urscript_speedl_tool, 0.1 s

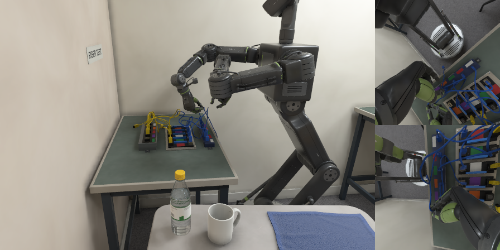R 75 426 1408, 65 49 59, -10 82 -57, 0, tips 15 36 125, 24 48 125, 6 50 127, -10 42 56, -22 42 51. L 145 365 1281, -59 80 9, -81 -59 -4, 12, tips 15 -28 124, 15 -66 125, 6 -43 74, -10 -40 66, -21 -39 59. Base. Camera 553, 0 35 94, 100 1 0

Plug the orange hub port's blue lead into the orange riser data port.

speedl(in_tool([0.000, 0.000, 0.000, 0.00, 0.00, 0.00]), a=5) # right
rq_move(255) # right
set_thumb([0.000, 0.000, 0.000]) # right
set_index([0.000, 0.000, 0.000]) # right
set_middle([0.000, 0.000, 0.000]) # right
set_ring([0.000, 0.000, 0.000]) # right
set_little([0.000, 0.000, 0.000]) # right
speedl(in_tool([-0.016, 0.053, 0.065, 0.00, 0.00, 0.00]), a=5) # left
rq_move(223) # left
set_thumb([0.000, 0.000, 0.000]) # left
set_index([0.000, 0.000, 0.000]) # left
set_middle([0.000, 0.000, 0.000]) # left
set_ring([0.000, 0.000, 0.000]) # left
set_little([0.000, 0.000, 0.000]) # left
set_base([0.000, 0.000, 0.00])
